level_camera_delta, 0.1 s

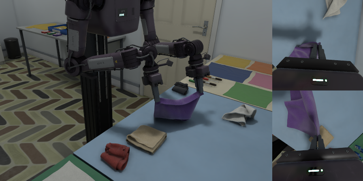R 102 473 871, 23 96 -18, 25 -24 -94, 4. L 320 474 970, 23 96 -18, 50 -27 -82, 5. Base. Camera 1425, 1 45 90, 100 -2 0

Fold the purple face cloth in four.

R517483488494488500496 L509484506496493498501 B500500500
